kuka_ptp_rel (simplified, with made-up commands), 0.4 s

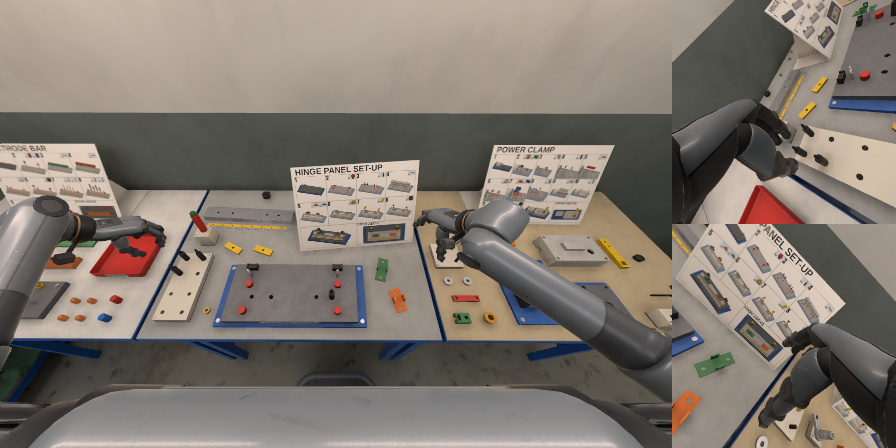R joints -4 65 -19 132 36 -59 34, 481 -264 190, 0 -1 -100, 97 26 0, 96, tips 17 -13 122, 29 106 123, 6 107 125, -18 107 121. L joints -6 58 16 90 87 -74 -53, 467 533 167, 0 0 -100, -77 64 0, 31, tips 17 -23 124, 26 -71 125, 6 -70 124, -13 -40 66. Torso joints 817. Base. Head 0 52. Camera 125 0 715, 61 0 -79, 0 -100 0

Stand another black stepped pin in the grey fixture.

R: PTP_REL {A1 -0.14, A2 0.03, A3 0.07, A4 0.11, A5 -0.07, A6 0.03, A7 0.04}
L: PTP_REL {A1 2.76, A2 -2.99, A3 -3.53, A4 -7.92, A5 -1.19, A6 2.64, A7 -6.65}
L: GRIP(31.1)
